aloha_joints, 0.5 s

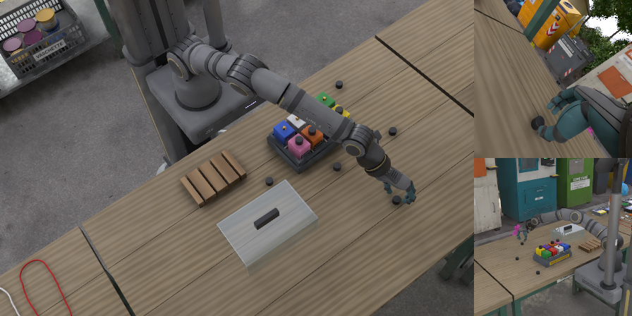R joints -9 60 19 52 -24 27 9, 694 219 41, 11 4 -99, 93 34 12, 32, tips 12 17 104, 20 62 105, 5 61 105. Torso joints 521. Base. Camera 1025 -375 1285, -47 23 -85, 57 81 -10
[-0.151, 1.043, 0.328, 0.902, -0.411, 0.473, 0.153, 0.40, 0.012, 0.017, 0.104, 0.020, 0.062, 0.105, 0.005, 0.061, 0.105, 0.521, 0.000, 0.000, 0.000]

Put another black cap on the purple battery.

[-0.164, 1.081, 0.305, 0.912, -0.418, 0.421, 0.171, 0.39, 0.013, 0.017, 0.104, 0.020, 0.062, 0.105, 0.005, 0.061, 0.105, 0.521, 0.000, 0.000, 0.000]
